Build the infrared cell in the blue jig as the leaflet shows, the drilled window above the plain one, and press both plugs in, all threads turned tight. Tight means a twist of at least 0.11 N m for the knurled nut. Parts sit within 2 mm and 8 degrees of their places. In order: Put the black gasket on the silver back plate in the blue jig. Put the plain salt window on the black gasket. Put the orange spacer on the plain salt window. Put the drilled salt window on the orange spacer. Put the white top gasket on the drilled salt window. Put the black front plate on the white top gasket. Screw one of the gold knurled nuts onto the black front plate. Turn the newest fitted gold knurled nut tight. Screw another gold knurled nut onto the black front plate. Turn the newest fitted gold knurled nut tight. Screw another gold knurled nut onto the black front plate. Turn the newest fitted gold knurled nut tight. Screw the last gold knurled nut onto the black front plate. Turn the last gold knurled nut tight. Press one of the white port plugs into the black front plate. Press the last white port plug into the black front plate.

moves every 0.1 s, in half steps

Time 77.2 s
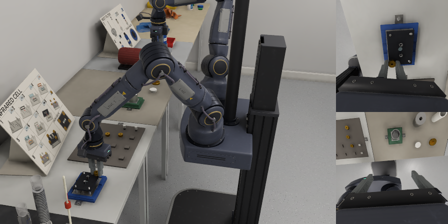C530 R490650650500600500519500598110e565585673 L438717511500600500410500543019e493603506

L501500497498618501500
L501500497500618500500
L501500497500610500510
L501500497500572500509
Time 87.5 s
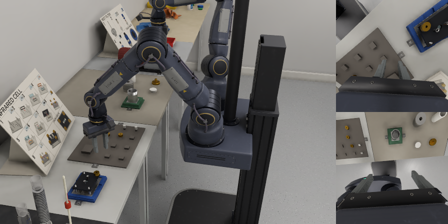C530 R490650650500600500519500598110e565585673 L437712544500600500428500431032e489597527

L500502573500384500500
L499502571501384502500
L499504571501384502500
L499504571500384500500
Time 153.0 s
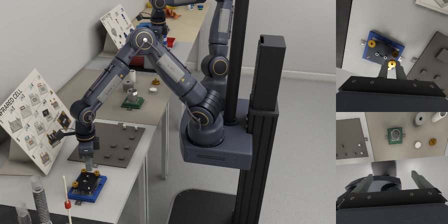C530 R490650650500600500519500598110e565585673 L432710509500600500479500598019e478605551

L516500408500434500500
L513508426498446501500
L509516457498468501500
L506518482498486501500
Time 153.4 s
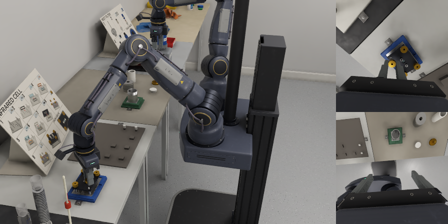C530 R490650650500600500519500598110e565585673 L434712493500600500443500582019e473609545

L502512496500496500500
hold
hold
hold
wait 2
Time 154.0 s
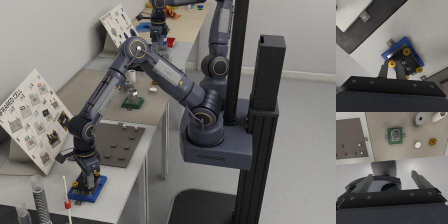C530 R490650650500600500519500598110e565585673 L434714493500600500442500581019e472610545

hold
L502498503
hold
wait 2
L502504499
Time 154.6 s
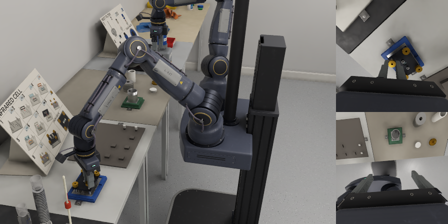C530 R490650650500600500519500598110e565585673 L434714493500600500442500581019e472610545

L502510499
L502514499
L501512502
hold
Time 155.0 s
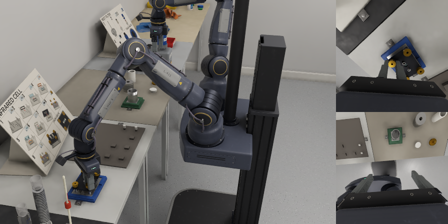C530 R490650650500600500519500598110e565585673 L434716493500600500442500581019e471612545

hold
L501500502
hold
L501500502500508500500
L502500499500546500500
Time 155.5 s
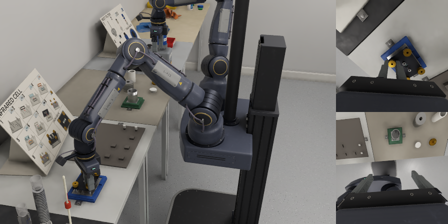C530 R490650650500600500519500598110e565585673 L434716493500600500446500584019e471612544

L502500499501588502500
L502500496501612502500
L501500497500618500500
L501500497500618500500
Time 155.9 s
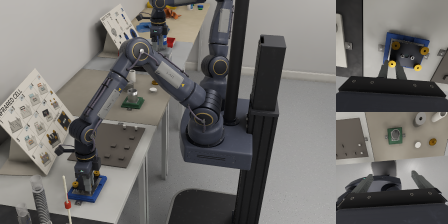C530 R490650650500600500519500598110e565585673 L434716492500600500520500598019e475608537

L501500497500616500500
L499500498500620500500
L499500498500620500500
L499500498501616502500
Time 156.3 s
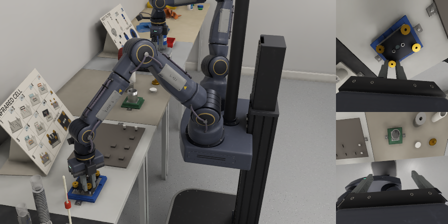C530 R490650650500600500519500598110e565585673 L434716492500600500586500551019e479605529

L499500498503618501500
L499500498500620500500
L498500501500616500500
L498498501500616500500
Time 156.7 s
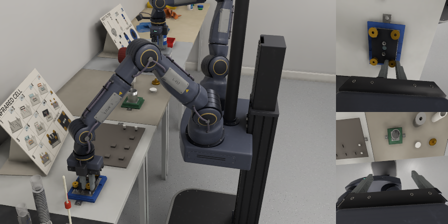C530 R490650650500600500519500598110e565585673 L433717492500600500596500471019e482604522

L498498501500618500500
L501498502500620500500
L501500502500620500500
L501498502500616500500
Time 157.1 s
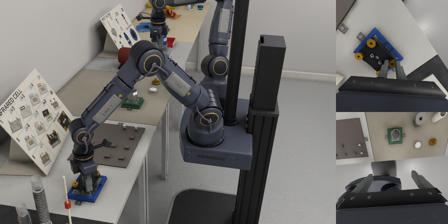C530 R490650650500600500519500598110e565585673 L433717492500600500543500410019e485604515

L501498502500618500500
L502498503500618500500
L502498503500618500500
L504498502500618500500
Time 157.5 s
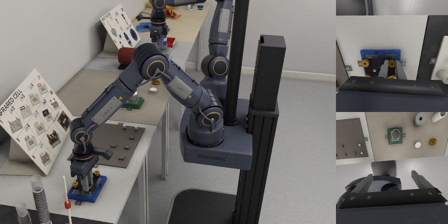C530 R490650650500600500519500598110e565585673 L433717492500600500461500408019e488605510

L504498502500618500500
L504498502500616500500
L504498502500618500500
L504498500500618500500
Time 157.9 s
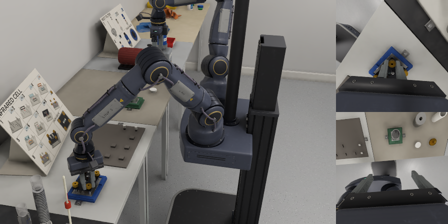C530 R490650650500600500519500598110e565585673 L433717493500600500406500466019e491606505

L504498500500620500500
L504498500500618500500
L504500500500616500500
L503500498500618500500
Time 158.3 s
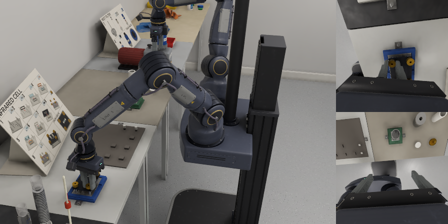C530 R490650650500600500519500598110e565585673 L434717493500600500412500548019e494608500

L503500498500616500500
L503500498500616500500
L502500499500610500510
L502500499500570500509
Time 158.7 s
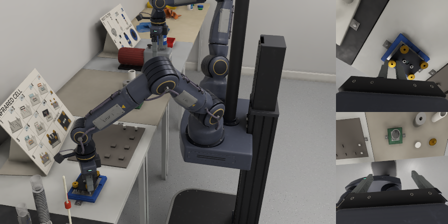C530 R490650650500600500519500598110e565585673 L434717492500600500471500596019e496610495

L500498500500530500500
hold
hold
hold
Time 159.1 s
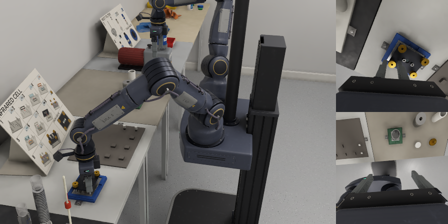C530 R490650650500600500519500598110e565585672 L434717492500600500477500597028e496610494

L503498501500490500500
L500498500500452500500
L497498499500410500500
L498498501500386500500
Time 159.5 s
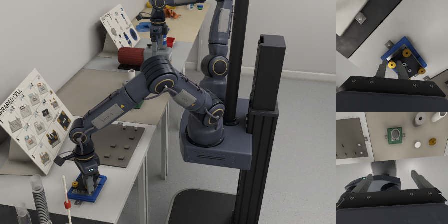C530 R490650650500600500519500598110e565585673 L434717492500600500439500579028e495610496

L501498502500382500500
L501498502500380500500
L503498501500382500500
L503498501500380500500
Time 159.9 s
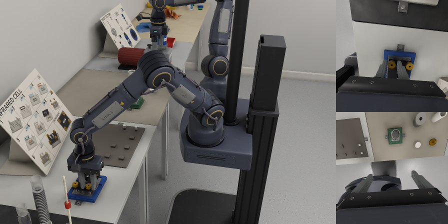C530 R490650650500600500519500598110e565585673 L434717492500600501400500507028e493608500

L503498501500380500500
L500498500500382500500
L500498500500380500500
L503498501500380500500
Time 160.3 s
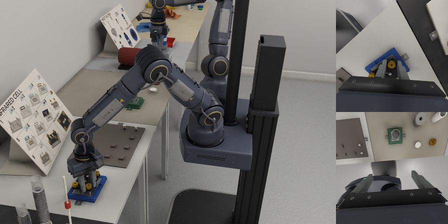C530 R490650650500600500519500598110e565585673 L433717492500600500428500431028e491606505

L503498501500382500500
L503498501500380500500
L501498502499382498500
L503498501500382500500
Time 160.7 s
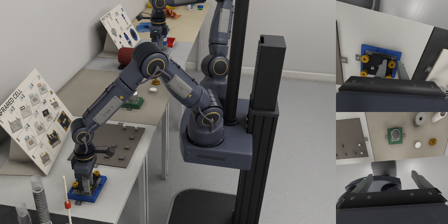C530 R490650650500600500519500598110e565585673 L434717492500600500504500400028e488604511

L503498501500382500500
L503498501500382500500
L501498502500382500500
L501498502500382500500
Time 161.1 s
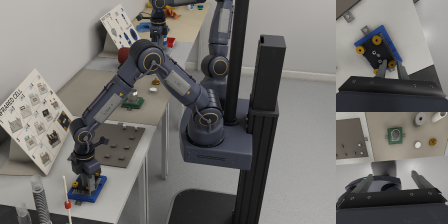C530 R490650650500600500519500598110e565585673 L434716492500600500577500436028e485604517

L503500501500382500500
L503498501500380500500
L503498501501380502500
L501498502500382500500
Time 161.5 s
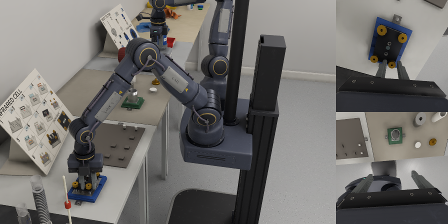C530 R490650650500600500519500598110e565585673 L434717492500600500599500515028e482604524

L502498499500382500500
L500498500500384500500
L503498501500382500500
L502498503500382500500
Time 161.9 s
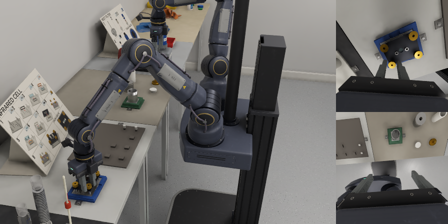C530 R490650650500600500519500598110e565585673 L434716492500600500555500583028e478606531

L503498501500380500500
L503500501500380500500
L503500501500380500500
L501498502500380500500
